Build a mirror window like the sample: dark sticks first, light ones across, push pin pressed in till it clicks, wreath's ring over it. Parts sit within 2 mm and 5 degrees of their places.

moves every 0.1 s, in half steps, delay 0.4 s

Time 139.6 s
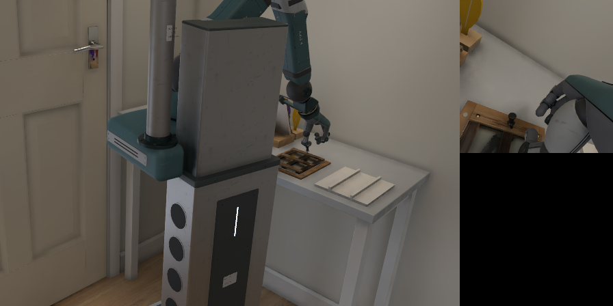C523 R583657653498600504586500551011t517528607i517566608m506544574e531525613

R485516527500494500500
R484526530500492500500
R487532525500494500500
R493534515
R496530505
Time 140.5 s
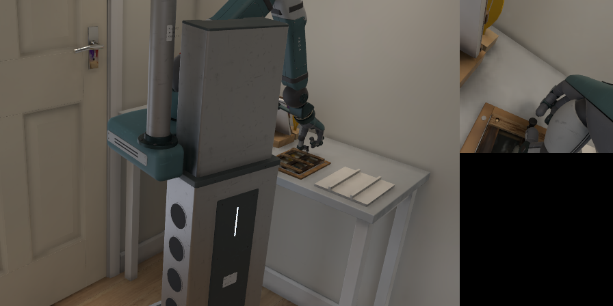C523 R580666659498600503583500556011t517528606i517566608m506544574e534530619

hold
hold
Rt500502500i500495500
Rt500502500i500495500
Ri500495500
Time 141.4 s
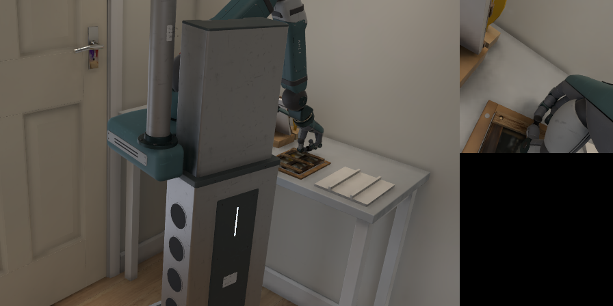C523 R580666659498600504583500556003t517533607i518558608m506544574e534531620

Rt501504498i501497498
Rm500500497
Rt500502499i500497499m500500497
Rm500500497
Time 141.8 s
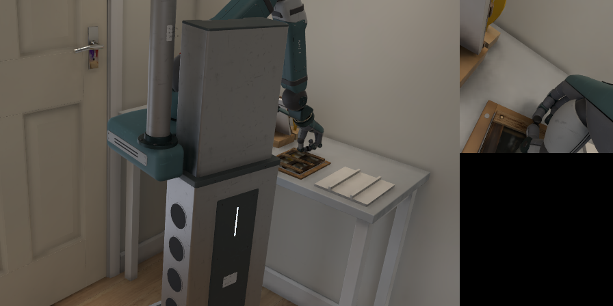C523 R580666659498600504583500556001t517533606i519556608m506544573e534531620

Rm500500497
hold
R500500500500502500500
R500500500502504501500
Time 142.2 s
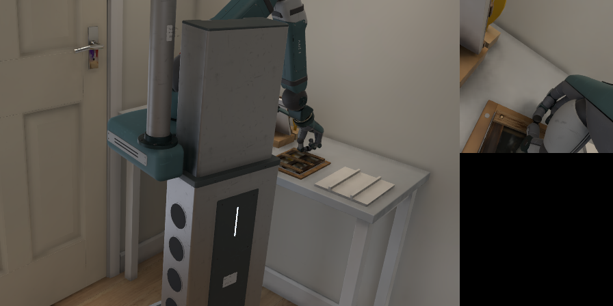C523 R580666659498600504583500555001t518534606i519556608m507544570e534531620

R501500498504504501500
R501500498504506499500
R501500498504506499500
R500500500504504501500
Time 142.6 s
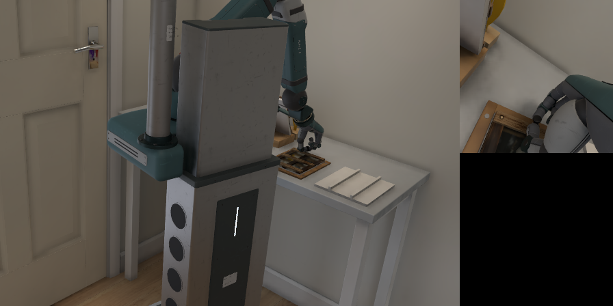C523 R580666659497600504584500555001t518534606i518556608m507544567e534531619

R500500500504504501500
R500500500504504501500
R501500498504506499500
R501500498504506499500
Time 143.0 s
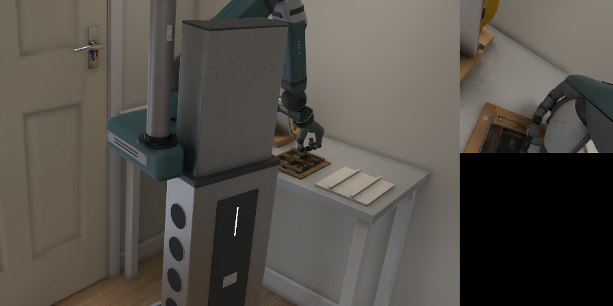C523 R580666659498600507586498552001t518534606i518556608m507544567e535531619

R501500498504506501500
R500500500504504501500
R500500500504504501500
R500500500504504499500
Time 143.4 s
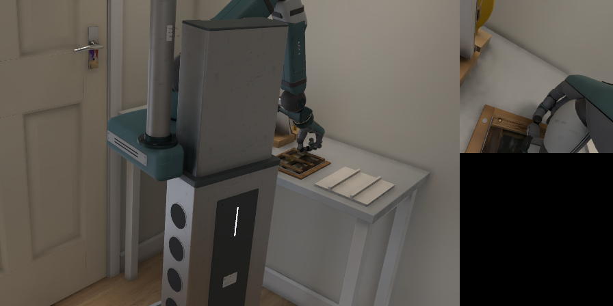C523 R580666659498599511588497548001t518534606i518556608m507544567e535531619

R501500498504504499500
R499498497504506501500
R499500497504506501500
R500500500504504501500
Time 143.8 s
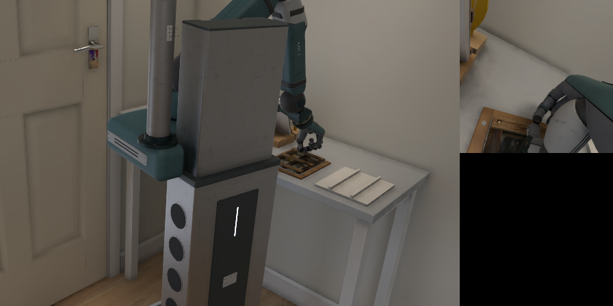C523 R580666659498599513589496545001t518534606i518556608m507544567e535531619

R500500500504504501500
R500500500504504499500
R499500497504504499500
R501500498504506501500
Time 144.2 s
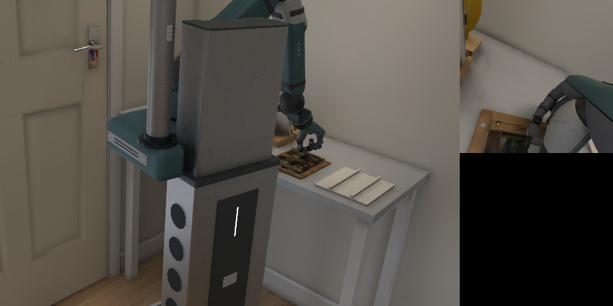C523 R580666659498599516591495542001t518534606i518556608m507544567e535532619

R501498498504506501500
R500498500504504501500
R500500500504504499500
R500500500504506499500
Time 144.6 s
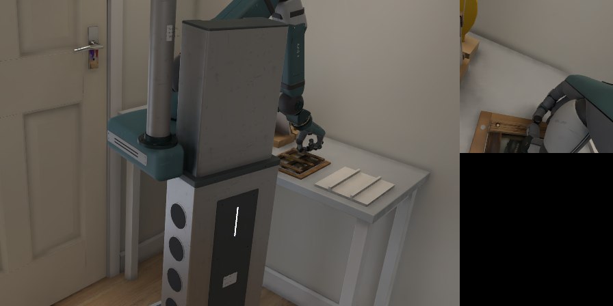C523 R580665659498598519592494539001t518534606i518556608m507544567e536532619

R501500498504506501500
R501498498504504501500
R499500497504504499500
R498500499504504499500
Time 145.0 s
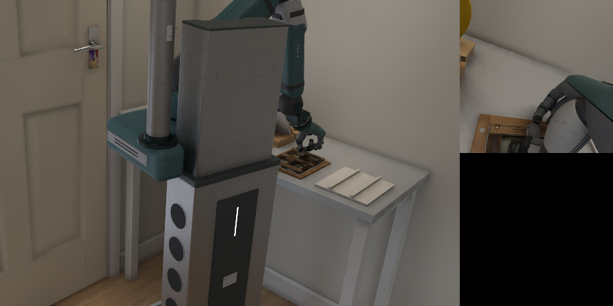C523 R580665659498597523593494535001t518534606i518556608m507544567e536532619

R500500500504506501500
R500498500504506501500
R501500498504504501500
R501500498504504499500
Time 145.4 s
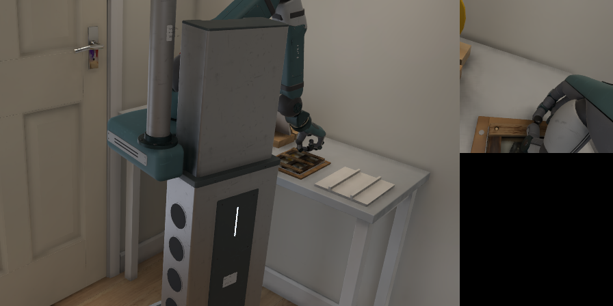C523 R580665658499597526594493532001t518534606i518556608m507544567e536532619

R501500498504506499500
R501498498506506502500
R498500499504504501500t499501500i501497498
R498500499504504501500
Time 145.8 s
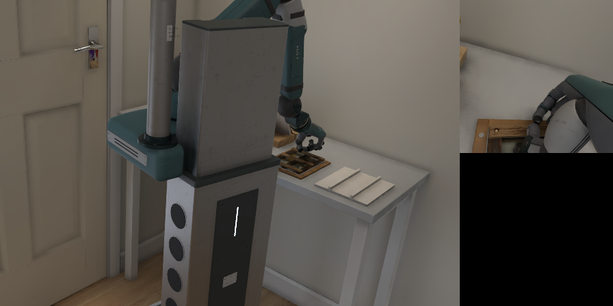C523 R580665658499596529596492528001t518534606i518556608m507544567e537533619

R501500498504504499500
R501498498504504499500
R500500500504504501500
R500500500506506502500
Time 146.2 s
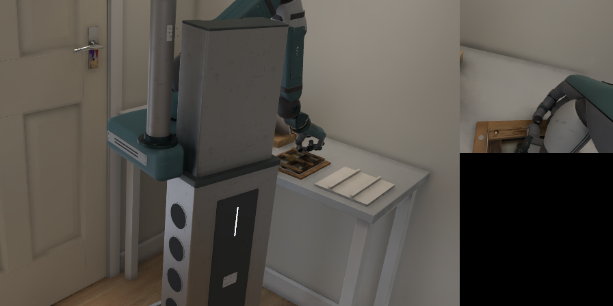C523 R580665658499595532596492525001t517534607i519556608m507544567e537533619

Rt500502498
R501500498504504499500
R499500497504504499500
R499500497506506502500t500502499m500500499
